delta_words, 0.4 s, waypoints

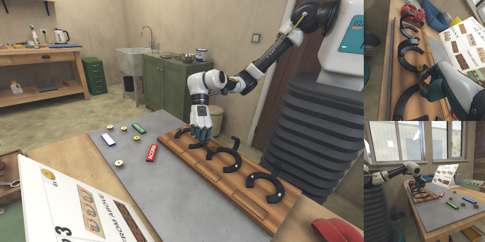R 100 394 543, 0 100 0, 11 0 -99, 8, tips 8 30 124, 22 61 126, 7 45 70, -10 41 61, -22 41 56. Base. Camera 447, 2 50 87, 100 -5 0

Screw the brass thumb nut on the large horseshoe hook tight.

R right 0 tipaway 0 close 8t510504498i494497498m500500499r500500500l501500500 B500500500
